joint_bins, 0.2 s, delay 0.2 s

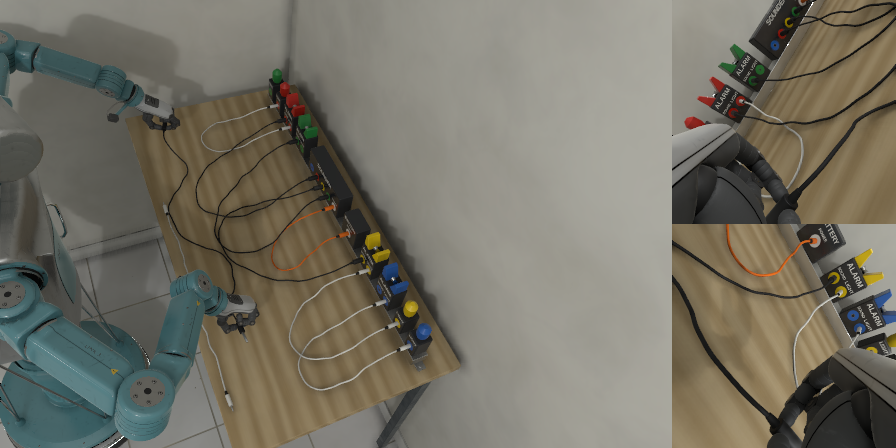R joints 95 61 -103 124 41 -76 65, 483 -293 55, -6 -27 -96, 100 5 -8, 3, tips 18 34 106, 19 58 108, 7 45 63. L joints 68 88 -74 116 61 -38 19, 485 407 75, 12 12 -99, -94 34 -7, 2, tips 18 -34 106, 18 -58 108, 6 -45 64. Torso joints 247. Base. Camera 321 -865 1295, 33 50 -80, 90 -42 11

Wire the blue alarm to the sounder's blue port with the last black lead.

138 134 131 120 162 144 59 0 128 128 128 129 127 128 128 128 128 131 117 134 125 171 127 74 0 129 130 129 128 128 128 128 128 128 128 128 128 128
